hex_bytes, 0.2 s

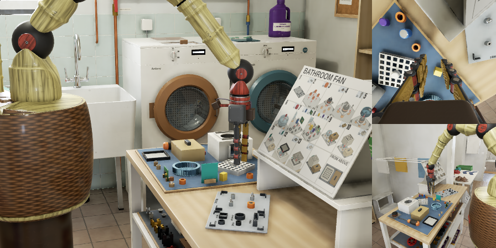R 173 522 1675, 1 100 -1, -37 0 -93, 30. Base. Camera 616, 0 24 97, 100 0 0

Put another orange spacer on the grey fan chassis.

8C06758627FA80466FC55800800800
